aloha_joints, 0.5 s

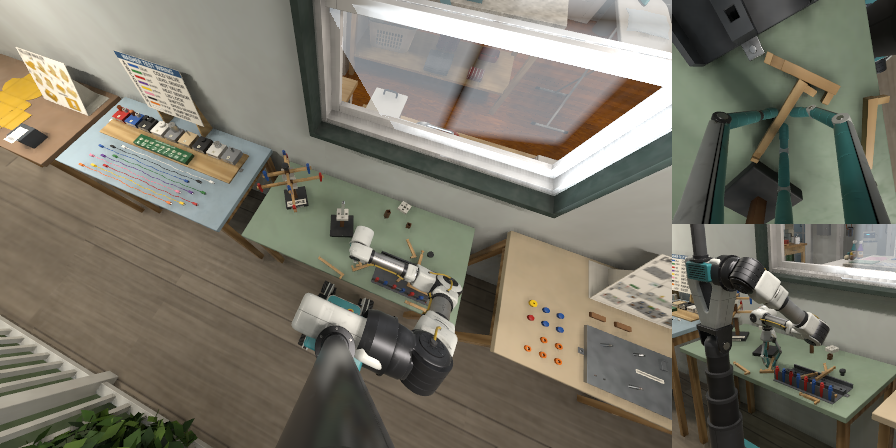R joints 44 22 -88 116 44 -94 -34, 361 36 8, 0 0 -100, -57 82 0, 20, tips 0 -17 200, 14 8 200, -14 8 200. Torso joints 423. Base. Camera 36 17 1179, 35 15 -92, 39 -92 0
[0.764, 0.391, -1.536, 2.017, 0.768, -1.637, -0.589, 0.11, 0.000, -0.017, 0.200, 0.014, 0.008, 0.200, -0.014, 0.008, 0.200, 0.423, 0.000, 0.000, 0.000]

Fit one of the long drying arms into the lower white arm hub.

[0.764, 0.391, -1.537, 2.017, 0.768, -1.637, -0.589, 0.05, 0.000, -0.014, 0.198, 0.003, 0.002, 0.198, -0.007, 0.004, 0.198, 0.423, 0.000, 0.000, 0.000]
